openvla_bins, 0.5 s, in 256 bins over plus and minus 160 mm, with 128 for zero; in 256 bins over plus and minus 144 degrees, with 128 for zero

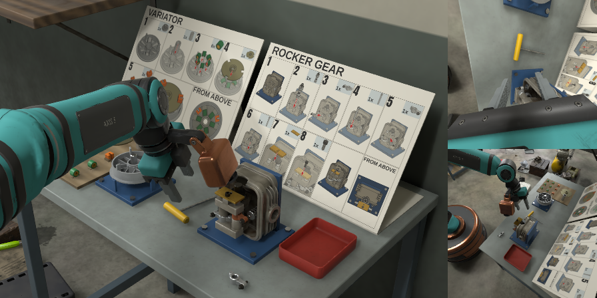R -82 67 1181, 27 63 73, 33 -77 55, 53. Camera 756, 0 -87 -49

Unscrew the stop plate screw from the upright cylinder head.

165 117 94 128 153 158 48
